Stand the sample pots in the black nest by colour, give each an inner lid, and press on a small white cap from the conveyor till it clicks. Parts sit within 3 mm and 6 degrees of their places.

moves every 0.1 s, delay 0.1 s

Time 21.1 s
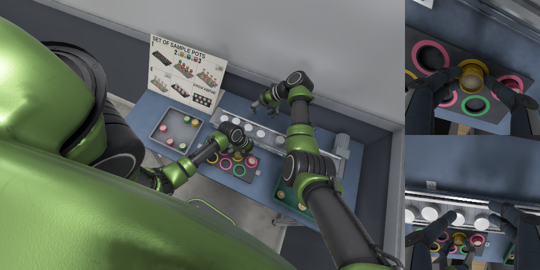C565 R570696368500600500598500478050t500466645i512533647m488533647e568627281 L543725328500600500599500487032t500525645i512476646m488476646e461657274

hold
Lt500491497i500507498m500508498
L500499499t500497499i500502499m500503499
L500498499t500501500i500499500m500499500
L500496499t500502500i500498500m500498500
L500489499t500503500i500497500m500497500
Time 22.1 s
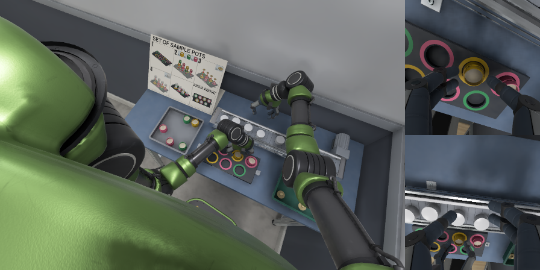C565 R570696368500600500598500478050t500466645i512533647m488533647e568627281 L542720329500600500599500489046t500533645i512469646m488469647e460657273

L446488520500484500500
L437492523500482500500
L434495524500481501500m500499500
L434498524500481501500
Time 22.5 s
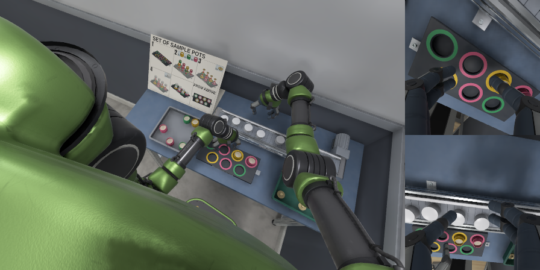C565 R570696368500600500598500478050t500466645i512533647m488533647e568627281 L524716336501600499600499507052t500535645i512466646m488466646e455656266

L434499525501481501500
L435500525501481501500
L434501525501481501500
L434501525500481501500
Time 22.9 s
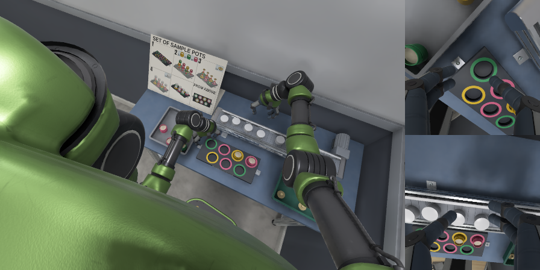C565 R570696368500600500598500478050t500466645i512533647m488533647e568627281 L501716344501600500596499530053t500535645i512466646m488465646e455655258

L433502524500481501500
L434502524500481502500
L434503525501482502500
L434503526501482502500
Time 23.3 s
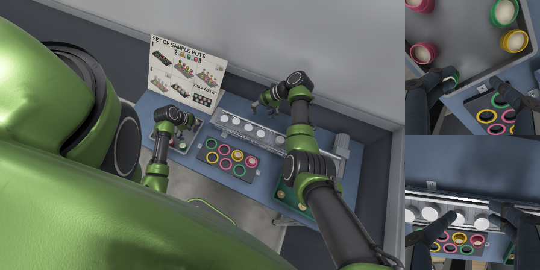C565 R570696368500600500598500478050t500466645i512533647m488533647e568627281 L479717353501600499586500550053t500535645i512466646m488465646e459655257

L434503525500482501500
L439503522500483501500
L447502520500485501500
L460501515500488501500
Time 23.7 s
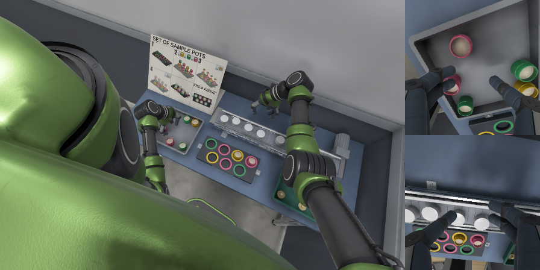C565 R570696368500600500598500478050t500466645i512533647m488533647e568627281 L457718361501600499574500567053t500535645i512466646m488465646e462656264

L473500510500492501500
L486500504
L494500501501498501500
hold
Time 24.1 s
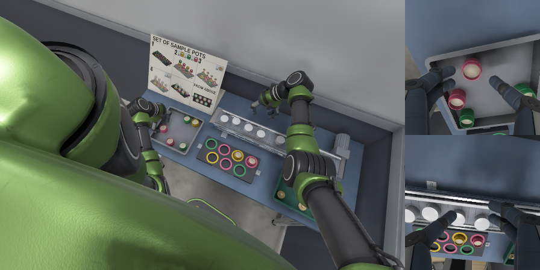C565 R570696368500600500598500478050t500466645i512533647m488533647e569627281 L448718364501600499568500573053t500535645i512466646m488465646e462657269

L500499499
hold
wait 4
L501499498
hold
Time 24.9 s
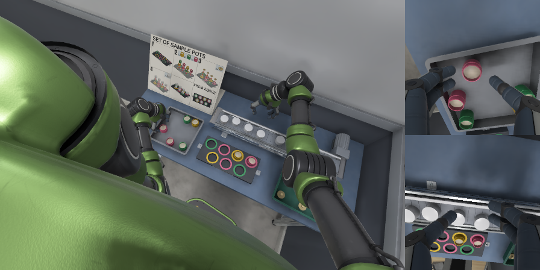C565 R570696368500600500598500478050t500466645i512533647m488533647e568627281 L448718365500600500567500574053t500535645i512466646m488465646e462657269

hold
hold
L500510499500496500500t500496500i500504500m500504500
L499521499500492500500m500505500
L499523499500492500500t500495500i500505500
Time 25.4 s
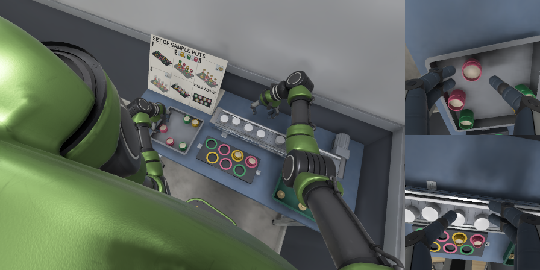C565 R570696368500600500598500478050t500466645i512533647m488533647e568627281 L448719365500600500567500574052t500535645i512466646m488466646e462657269

L500517499t500496500i500505500m500505500
L500509499t500496500i500504500m500505500
Lt500496500i500504500m500505500
Lt500496500i500504500m500505500
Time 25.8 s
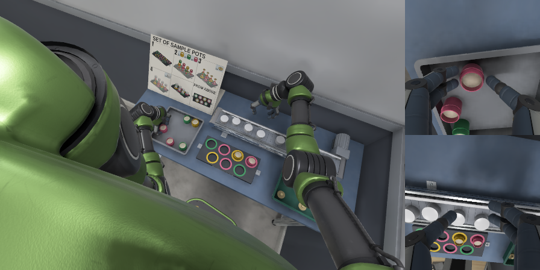C565 R570696368500600500598500478050t500466645i512533647m488533647e568627281 L448726365500600500561500579041t500530645i512472646m488471647e462657269

Lt500496500i500504500m500505500
Lt500501500i500504500m500501500
Li500504500
Lt500499500i500499500m500501500
L501498498t500492499i500502500m500505499
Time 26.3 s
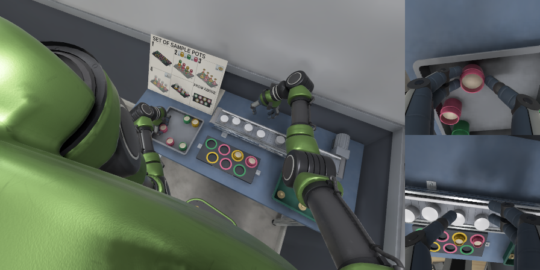C565 R570696368500600500598500478050t500466645i512533647m488533647e568627281 L448726365500600500561500579036t500528645i512476646m488475647e462657269

L501493498t500488497i500505499m500508498
L500486498t500491498i500505499m500507498
L500477499i500507498m500508498
L502472498m500509498
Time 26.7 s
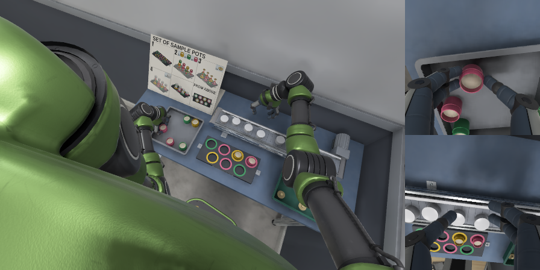C565 R570696368500600500598500478050t500466645i512533647m488533647e568627281 L448725365500600500561500579033t500525645i512476647m488475647e462657268

L515475493500502500500t500492498
L531482487500505500500
L548490481500508500500
L559494477500509500500
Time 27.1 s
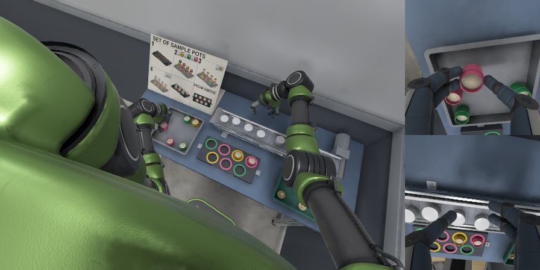C565 R570696368500600500598500478050t500466645i512533647m488533647e569627281 L452717363500600500563500578032t500525645i512476646m488475647e463656265

L564497475500510500500t500491497i500507498m500510497
L566499474500510500500t500489497i500508498
L566500474500511499500i500509498m500511497
L566501474500511499500
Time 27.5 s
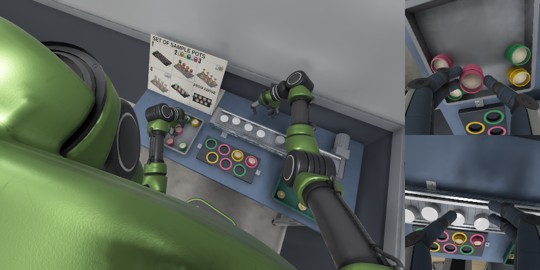C565 R570696368500600500598500478050t500466645i512533647m488533647e568627281 L473715356499600500571501570032t500525645i512476646m488475647e460655257

L566501474500511499500
L567501474500510499500
L567502474500510499500
L567502474500510499500
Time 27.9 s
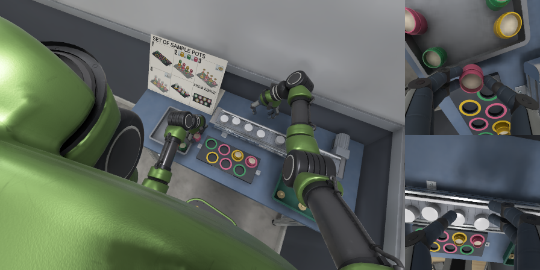C565 R570696368500600500598500478050t500466645i512533647m488533647e568627281 L495716347499600500580501560032t500525645i512477646m488476647e454655255

L566502475500510499500
L562502476500510499500
L550502480500508499500
L536501485500506498500
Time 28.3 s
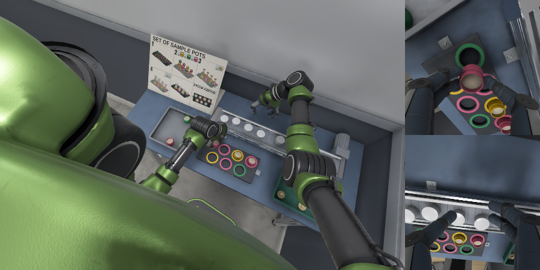C565 R570696368500600500598500478050t500466645i512533647m488533647e568627281 L518717339498600500586501551032t500525645i512477646m488476647e451655261

L520500491
L509499496
hold
hold
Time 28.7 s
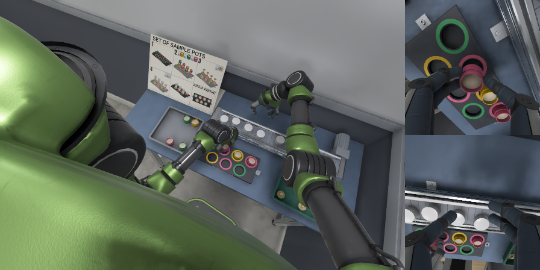C565 R570696368500600500598500478050t500466645i512533647m488533647e568627281 L527717336500600500589500546032t500525645i512477646m488476647e452656264

hold
hold
L500509500
L500517500
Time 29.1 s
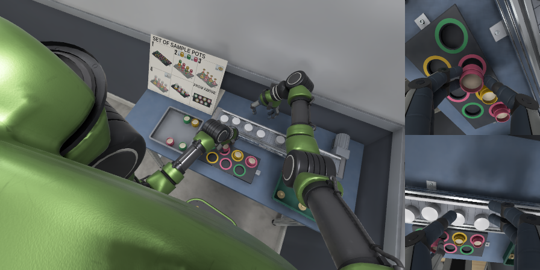C565 R570696368500600500598500478050t500466645i512533647m488533647e568627281 L527717336500600500589500546032t500525645i512477646m488476647e452656264

L500521499
L500518499500500500500
L500514499
L500510499
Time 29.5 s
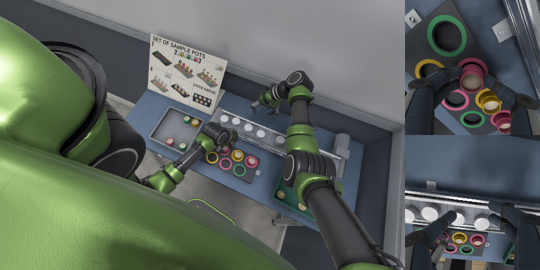C565 R570696368500600500598500478050t500466645i512533647m488533647e568627281 L527724336500600500589500546032t500525645i512477646m488476647e453656265

L500505499
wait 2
Lt500492498i500507498m500508498
Lt500497499i500502499m500503499
L500498499t500501500i500499500m500499500
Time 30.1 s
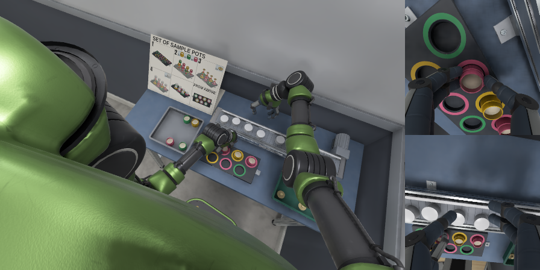C565 R570696368500600500598500478050t500466645i512533647m488533647e568627281 L527726336500600500589500546032t500525645i512477646m488475647e453656265

L500496499t500502500i500498500m500498500
L500489499t500503500i500497500m500497500
L498482500t500504500i500496500m500496500
L491479506500502500500t500509500i500490500m500491500
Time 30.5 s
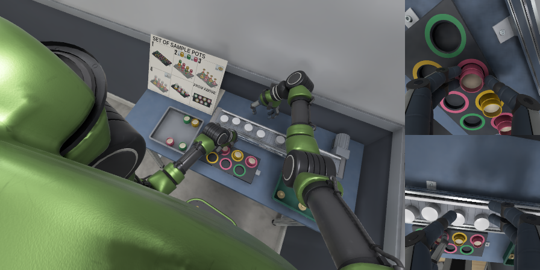C565 R570696368500600500598500478050t500466645i512533647m488533647e568627281 L527724336500600500589500546038t500528645i512474646m488473647e453656265

L481481515500504501500t500507500m500493500
L467484528500507500500i500494500
L457487538500509500500
L450490544500510500500
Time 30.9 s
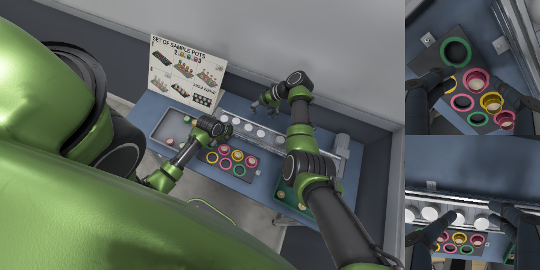C565 R570696368500600500598500478050t500466645i512533647m488533647e568627281 L520718342500600500591500541052t500535645i512466646m488466647e454656264

L448492545500511501500
L447494546500511501500
L447496545500511501500
L447497546501511500500
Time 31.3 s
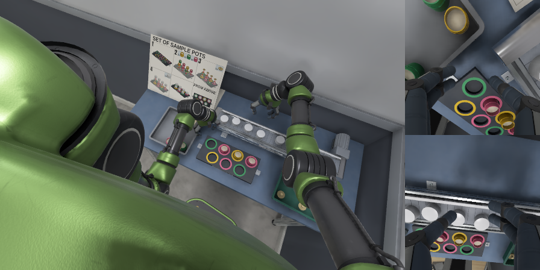C565 R570696368500600500598500478050t500466645i512533647m488533647e568627281 L502715358500600499596500529053t500536645i512466646m488466647e459657269

L448499545501510500500
L452502541500509501500
L459505534500508501500
L471507524500506501500
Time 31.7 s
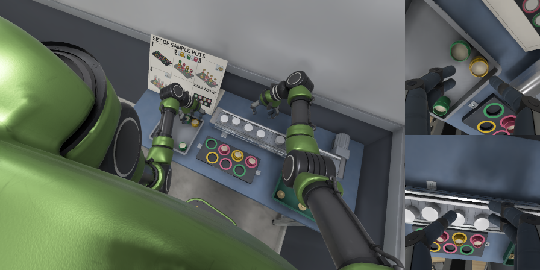C565 R570696368500600500598500478050t500466645i512533647m488533647e568627281 L485716373501600500598500518053t500536645i512466646m488466647e461656282

L483508514500504501500
L492506506
hold
hold
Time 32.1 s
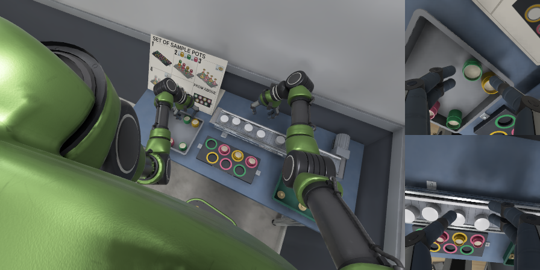C565 R570696368500600500598500478050t500466645i512533647m488533647e568627280 L478718378500600499599500513053t500536645i512466646m488466647e461655289

L501499499501500500500
hold
hold
L499504498t500499500i500501500m500501500
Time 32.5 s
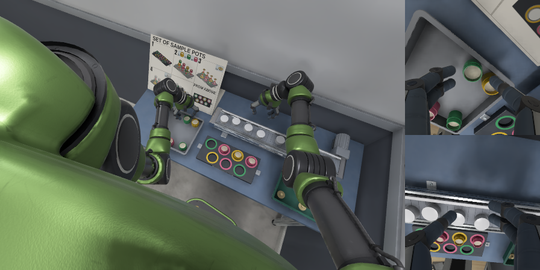C565 R570696368500600500598500478050t500466645i512533647m488533647e568627281 L478719379500600500599500513053t500536645i512466646m488466647e461655290

L497509498t500496500i500504500m500504500
L497514498t500497500i500503500
L498514498500501500500t500497500
L496510498t500492499i500506499m500507499
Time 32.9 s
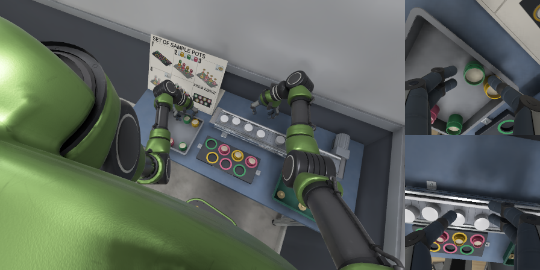C565 R570696368500600500598500478050t500466645i512533647m488533647e568627281 L478722378500600500599500513047t500533645i512468647m488468647e460655290

L493504498t500498500i500502500m500502500
Lt500493499i500506499m500506499
Lt500502501i500499501m500498501
L501500499m500498500
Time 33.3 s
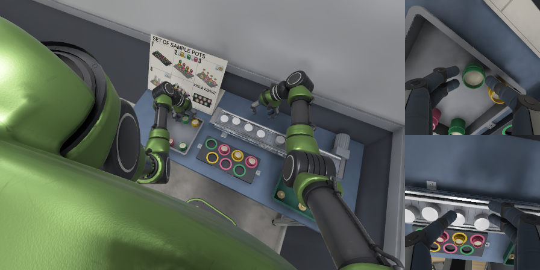C565 R570696368500600500598500478050t500466645i512533647m488533647e568627280 L476724378500600500599500512038t500528645i512472646m488473646e460655290

L503501499t500504501
L503504499
L502506499i500499500
hold
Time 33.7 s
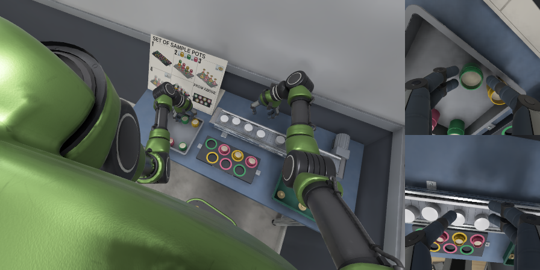C565 R570696368500600500598500478050t500466645i512533647m488533647e568627281 L476725378500600500599500512043t500531646i512471647m488470646e460655290

hold
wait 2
L499499498t500495500i500506500m500505500
hold
Lt500495500
